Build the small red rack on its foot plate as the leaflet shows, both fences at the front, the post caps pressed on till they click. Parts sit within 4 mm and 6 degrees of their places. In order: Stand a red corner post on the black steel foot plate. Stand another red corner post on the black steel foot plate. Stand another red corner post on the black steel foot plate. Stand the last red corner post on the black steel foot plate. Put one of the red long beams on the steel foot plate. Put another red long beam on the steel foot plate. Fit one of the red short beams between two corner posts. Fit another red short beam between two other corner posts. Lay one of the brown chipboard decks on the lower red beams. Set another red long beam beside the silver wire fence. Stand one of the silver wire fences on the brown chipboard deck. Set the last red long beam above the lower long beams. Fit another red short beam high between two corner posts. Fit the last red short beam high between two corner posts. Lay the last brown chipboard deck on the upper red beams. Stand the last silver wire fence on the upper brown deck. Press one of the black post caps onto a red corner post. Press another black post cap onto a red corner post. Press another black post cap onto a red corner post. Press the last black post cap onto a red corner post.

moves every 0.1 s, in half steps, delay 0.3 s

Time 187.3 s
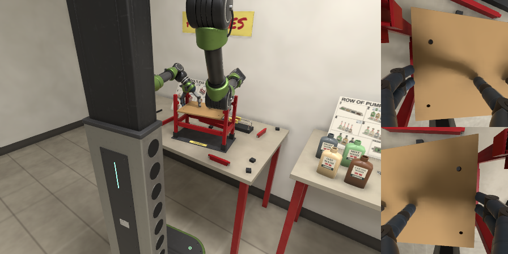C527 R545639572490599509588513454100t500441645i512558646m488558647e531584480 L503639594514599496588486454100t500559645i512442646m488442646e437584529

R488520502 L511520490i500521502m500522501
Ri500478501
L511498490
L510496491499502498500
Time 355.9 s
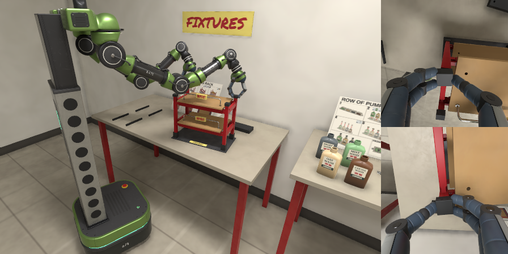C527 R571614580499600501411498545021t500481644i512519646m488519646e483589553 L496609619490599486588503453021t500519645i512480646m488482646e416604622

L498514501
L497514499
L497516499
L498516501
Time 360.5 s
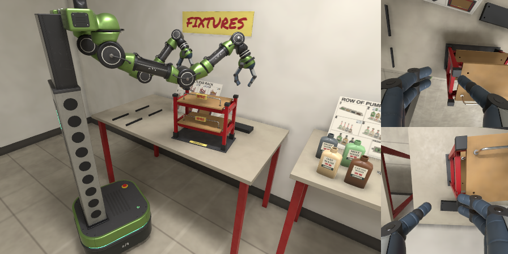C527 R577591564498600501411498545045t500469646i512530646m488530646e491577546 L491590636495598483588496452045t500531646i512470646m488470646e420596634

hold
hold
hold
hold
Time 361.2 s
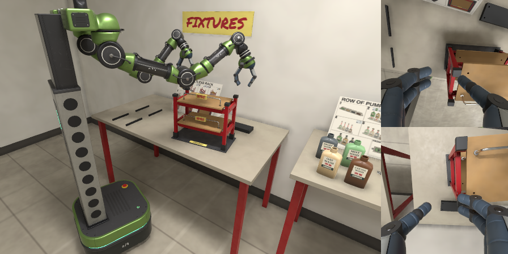C527 R577591564498600501411498546045t500469646i512530646m488530646e491577546 L492590636495598483588496452045t500531646i512470646m488470646e420596634

done
